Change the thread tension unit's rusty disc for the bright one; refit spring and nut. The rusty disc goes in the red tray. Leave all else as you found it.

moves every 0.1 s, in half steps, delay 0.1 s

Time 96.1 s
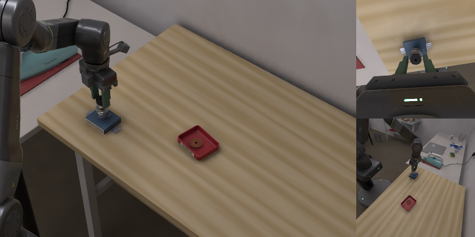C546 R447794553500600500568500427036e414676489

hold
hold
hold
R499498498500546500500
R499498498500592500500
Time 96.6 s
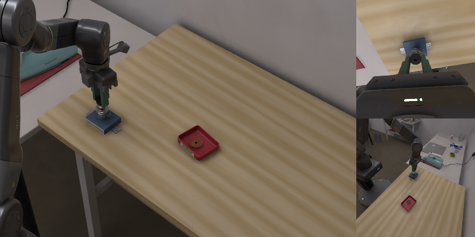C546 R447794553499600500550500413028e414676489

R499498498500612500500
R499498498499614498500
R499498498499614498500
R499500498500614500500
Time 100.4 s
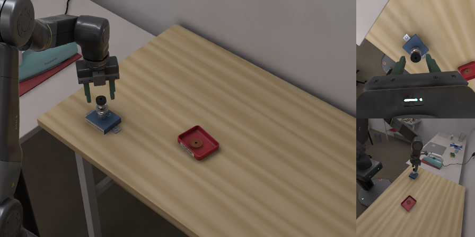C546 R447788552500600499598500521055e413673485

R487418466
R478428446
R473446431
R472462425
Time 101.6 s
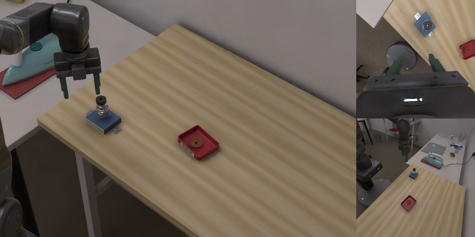C546 R438767532500600500598500521070e405662459

hold
hold
hold
hold
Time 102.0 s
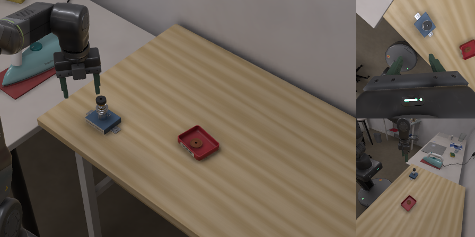C546 R438767532500600500598500521070e405662459

hold
hold
hold
hold
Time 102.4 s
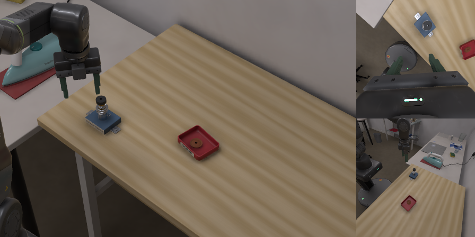C546 R438767532500600500598500521070e405662459

done
